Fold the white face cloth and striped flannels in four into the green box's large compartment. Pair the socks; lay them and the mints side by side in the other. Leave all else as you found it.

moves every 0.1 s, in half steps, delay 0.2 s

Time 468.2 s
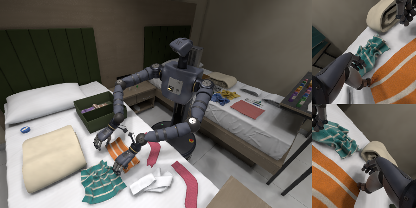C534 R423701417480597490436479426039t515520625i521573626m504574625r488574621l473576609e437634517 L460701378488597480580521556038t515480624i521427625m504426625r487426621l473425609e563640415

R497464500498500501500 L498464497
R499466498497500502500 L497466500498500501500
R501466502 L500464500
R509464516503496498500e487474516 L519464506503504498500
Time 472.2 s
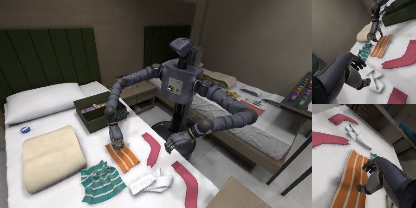C534 R452690415501600498550498413052t515514625i521580626m504580625r488581621l473582609e438630513 L534655384484599498598517507038t515480624i521427625m504426625r488426621l473425609e639617415

R509524491
R502524499
R498526501 L500500500
R500526500
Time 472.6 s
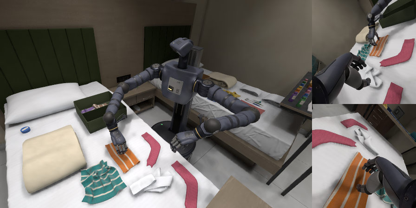C534 R456695411502600499565498424052t515514625i521580626m504580625r488581621l473582609e444635506 L540654385483599499598517504038t515480624i521427625m504426625r488426621l473425609e643616417

R500526500
R500520500
hold
R500500500
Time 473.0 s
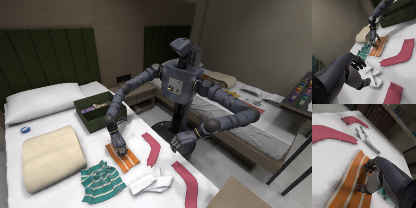C534 R456701411502600499564498423052t515514625i521580626m504580625r488581621l473582609e446638505 L540654385483599499598517504038t515480624i521427625m504426625r488426621l473425609e643616417

hold
hold
R498504501
R498508501
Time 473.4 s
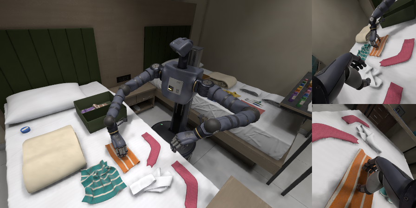C534 R456702411502600499564498423052t515514625i521580626m504580625r488581621l473582609e446639505 L540654385483599499598517504038t515480624i521427625m504426625r488426621l473425609e643616417

R500508500
R502508499
R502508499
R500508500
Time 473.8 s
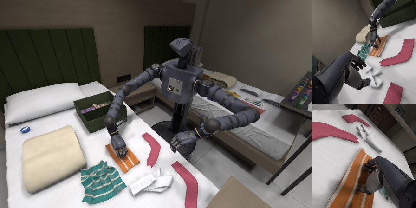C534 R455703411502600499564498423052t515514625i521580626m504580625r488581621l473582609e446639505 L540654385483599499598517504038t515480624i521427625m504426625r488426621l473425609e643616417

R500508500
R501508502
R500506500
hold
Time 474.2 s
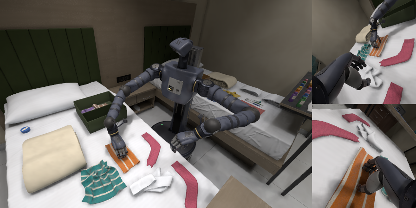C534 R456705411502600499564498423052t515514625i521580626m504580625r488581621l473582609e447640504 L540654385483599499598517504038t515480624i521427625m504426625r488426621l473425609e643616417

hold
Rt500504500i500496500m500496501r500496500l500497500
R500504503497500500500t500505500i500495500m500495500r500495500l500496500
Ri500495500m500495500r500495500
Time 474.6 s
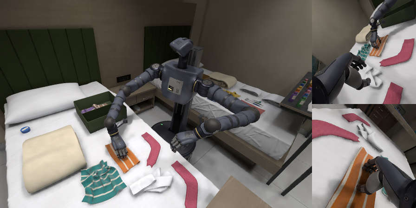C534 R456705411502600499564498423052t515513625i521580625m504580625r488581621l473582609e447640504 L540654385483599499598517504038t515480624i521427625m504426625r488426621l473425609e643616417

Rt500505500i500495500m500494500r500495500l500496500
R500504500i500494500m500495500r500495500l500496500
Rt500505500i500494500m500495500r500495500l500496500
Rt500506500i500494500m500494500r500495500l500496500
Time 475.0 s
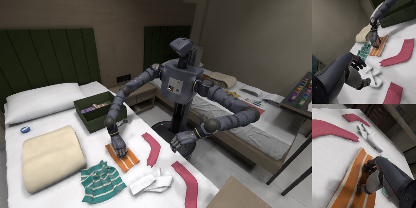C534 R456705411502600497564497423045t515515625i521575626m504574626r488574622l473577609e447641505 L540654385483599499598517504038t515480624i521427625m504426625r488426621l473425609e643616417

Ri500494500m500494500r500495500l500496500
Rt501507500i500493500m500494500r500495500l500496500
R500504500499500498500t501507499i500493499m500494499r500495500l500496500
Rt501508499i500493499m500494499r500495500l500495500
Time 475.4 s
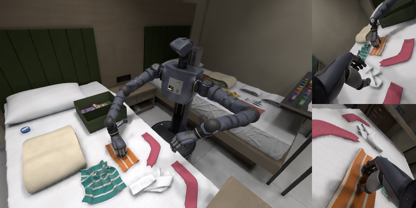C534 R456705411502600497564497423037t514517625i521569626m504568626r488568622l473572609e447641505 L540654385483599499598517504038t515480624i521427625m504426625r488426621l473425609e643616417

Rt500508500i500493500m500494500r500495500l500495500
R500504500499500498500t500507500i500495500m500495500r500495500l500495500
Rt500507500i500494500m500495500r500495500l500494500
R500506503t500509499i500493499m500494499r500495500l500494500
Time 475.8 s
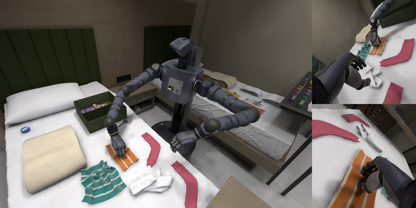C534 R456705411502600497564496423025t515522625i521561626m504561625r488562622l472566609e447641505 L540654385483599499598517504038t515480624i521427625m504426625r488426621l473425609e643616417

R500506503499500498500t500509499i500494500m500495500r500495500l500494500
Rt500509499i500494500m500495500r500495500l500494500
R500506500499500498500t500503499i500494499m500495500r500495500l500494500
Ri500492498m500494499r500495500l500494500
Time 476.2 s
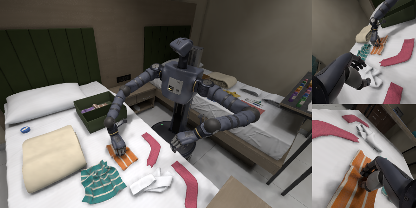C534 R456705411503600496564495423014t515527625i521556626m504555625r488556622l472559610e446641506 L540654385483599499598517504038t515480624i521427625m504426625r488426621l473425609e643616417

R500506503499500498500m500494499r500494500l500494500
Rm500494500r500495500l501495500
R498506504499500498500t502519495i499492497m501496498e497498502
Rt504535488i498485493m501493495
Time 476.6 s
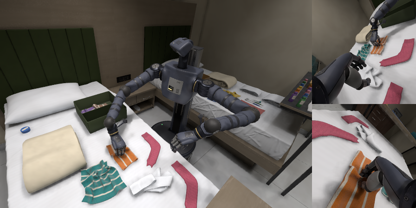C534 R456705411504600495564493423010t514526625i522550625m503550626r487550622l472552610e446642506 L540654385483599499598517504038t515480624i521427625m504426625r488426621l473425609e643616417

Rt506546479i497478489m502490493
hold
Ri499476488m500487493
Rt506542479
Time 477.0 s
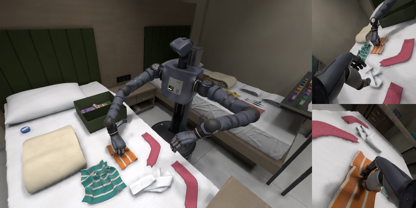C534 R456705411504600494564493424004t514531624i520550625m508551625r487548622l473549610e446641506 L540654385483599499598517504038t515480624i521427625m504426625r488426621l473425609e643616417

Ri497476487m497486493
Rt506543478i497475487m500485493
R500504500m501484493 Lt500497500i500503500m500503500r500503500l500503500
R500498500 Lt500491499i500504500
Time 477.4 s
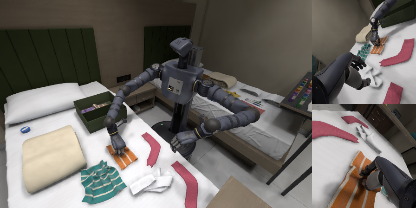C534 R456705411504600494564493424004t514532624i521550626m505551626r487548622l473549610e446641506 L540654385483599499598517504038t515480624i521427625m504426625r488426621l473425609e643616417

R501492502 Lt500498500i500502500
R498488501t506544478 Lt501490498i500506499m500503499
R498484501503500500500 Lt500502501i499500500m500501500
R500482500 Li500499500
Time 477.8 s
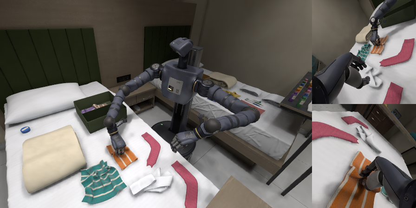C534 R456704411505600494564493424004t514531624i521550625m504550627r487548622l473549610e446641507 L540654385483599499598517504030t515474624i521430625m504429625r488429621l473427609e643616417

R502482499m501484491
R500482500501500502500t506544477
R500480500
R501472502501504502500
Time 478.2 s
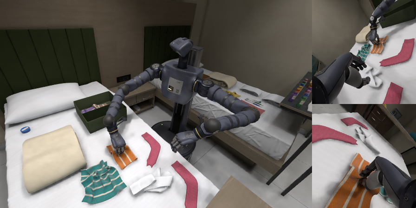C534 R456701411504600496564494423004t514532625i521550625m504551627r487548622l473549610e445639507 L540654385483599499598517504031t515476625i521430625m504430625r488429621l473427609e643616417

R502464503500506500500
R502458503500508500500
R502458503502510499500
R501458504503510500500e484468512
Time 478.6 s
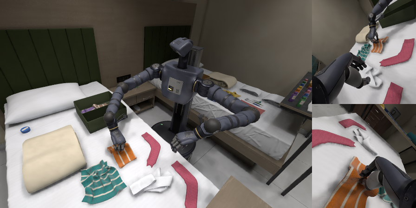C534 R456694412503600496562495421004t514532625i521550625m504551627r487547622l473549610e442636508 L540654385483599499598517504031t515476625i521430625m504430625r488429621l473427609e643616417

R502458503501508502500e485466510 Le500494500
R501456502500508500500
R502458503502510499500
R501458504501510502500
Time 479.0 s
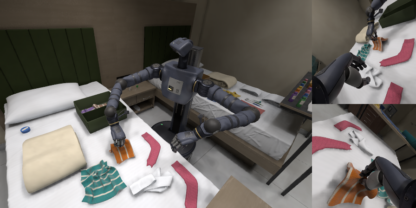C534 R456685412502600496556496417003t514532625i521550625m504551627r487547622l473549610e439629511 L540654384483599499598517504031t515476625i521430625m504430625r488429621l473427609e643616417

R502458503501510502500
R502458503500508500500
R502458506502510499500 L498498501
R494458516500514500500 L493500497
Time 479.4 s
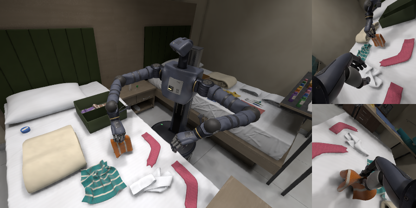C534 R457675413502600497550496413003t513532624i521550625m504551627r487547622l473549610e437624513 L540654385483599499598517504031t515476625i521430625m504430625r488429621l473427609e643616417

R488458528500518500500e478462538 L485500493500498500500
R483458534500520500500 L483500493500496500500
R483458534500522500500 L483498493499496498500
R483458534499522498500 L483498493499496498500
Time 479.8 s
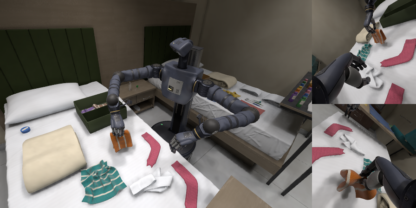C534 R455666417502600497539496408003t512532624i521549625m504551627r487547622l473549610e433618518 L538654384483599499598517505031t515476625i521430625m504430625r488429621l473427609e642616416

R483458534499520498500 L483500493500496500500
R483460534500520500500 L483502493500496500500
R484458533500522500500 L483500493500496500500
R484458533500522500500 L483500493500496500500
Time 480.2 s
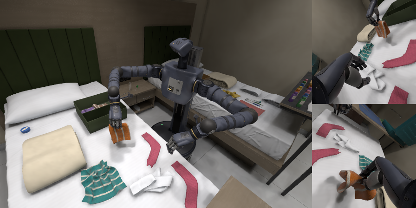C534 R451657425501600495524495403003t511532624i521549625m504551627r487548622l473549610e429611527 L534654382484599498598516508031t515476625i521430625m504430625r488429621l473427609e638616414

R482462537500520500500i497476487 L484500492499496498500
R475470547502520499500 L478502493500494497500
R467480557502520499500e491484560 L473504492500494497500e476494490
R463486563502520499500 L471506494500492500500e478492489
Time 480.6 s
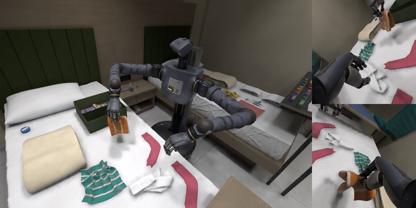C534 R447649433501600495508495401003t511532624i521549625m504551627r487548622l473549610e427606536 L530654380485599498598515511031t515476625i521430625m504430625r488429621l473427609e635617412

R465486564500520500500 L471506494500492500500
R466484563503518500500 L472508495499492498500
R463484563503518500500 L473506492499492498500
R463484563502520499500 L473506492500492500500
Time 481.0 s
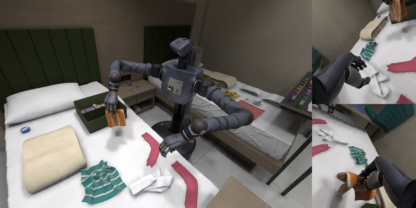C534 R439646447500600495493495400003t510532624i521548625m504551627r487548622l473549610e425604550 L524655379486599498598514517031t515476625i521430625m504430625r488429621l473427609e629616410

R463486563502520499500t511544478 L471504494500492500500
R463486563503520500500e507496559 L471506494499492498500
R465484564501520502500e510496559 L471506494499492498500
R465484564500520500500e512502555 L471506494500492500500
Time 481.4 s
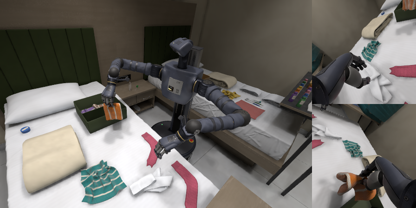C534 R431642460500600496479496402002t509532624i521548625m504552627r487548622l473549610e426605564 L518657377487599497597513522031t515476625i521430625m504430625r488429621l473427609e624616408

R463484563502520499500e513504557 L472506495500492500500
R463486563503518500500 L474506494500492497500
R465486561503518500500 L473506492500492497500
R462494564502518499500 L470510492500492500500
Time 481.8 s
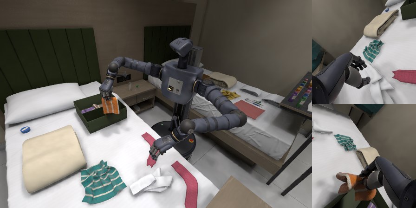C534 R423639474499600496464496407002t508533624i521547625m504552628r487549623l473549610e428605577 L511658376488599496595513528031t515476625i521430625m504430625r488429621l473427609e618616406

R456502563500518500500 L470516492500490500500
R456504563500518500500 L470518492500490497500
R456504563502516499500 L469516490500492497500
R456506563502516499500 L469516490499492498500
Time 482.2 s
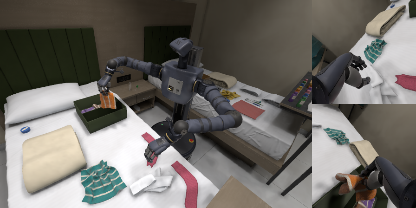C534 R416638486499600497453496412001t507533624i521546624m504552628r487549623l473549610e432608588 L506660374489599496593512534031t515476625i521430625m504430625r488429621l473427609e611616404

R455506564501516502500 L470516492500490500500
R455504564501516502500 L470516492502490499500
R456504563500516500500 L470516492500490497500
R456504563500518500500 L469516490499490498500
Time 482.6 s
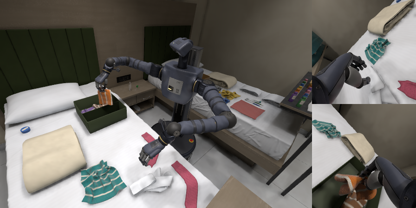C534 R405639502498600497442497419001t506533624i521546624m504552628r487549623l473549610e437611598 L498664372491600496591510541031t515476625i521430625m504430625r488429621l473427609e603617403

R456504563500518500500 L469514490500492500500
R456504563500516500500 L470516492500492500500
R456506563502516499500 L470516492500490497500
R456504563503516500500e518512519 L469516490500490497500
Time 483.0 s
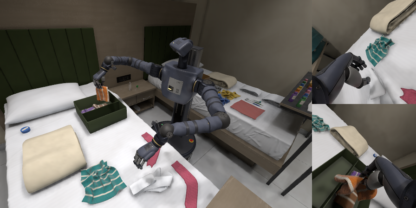C534 R395640516498600497432496427000t505534623i521545624m504552628r487549623l473549610e443613605 L491668370493600496588508547031t515476625i521430625m504430625r488429621l473427609e595619403

R458506559501516502500t515543478e517514517 L470516492500492500500e461500503
R475520537500510500500 L475518493500492500500
R494534512i497481489 L481518494499494498500
R501542502 L484524494500494497500
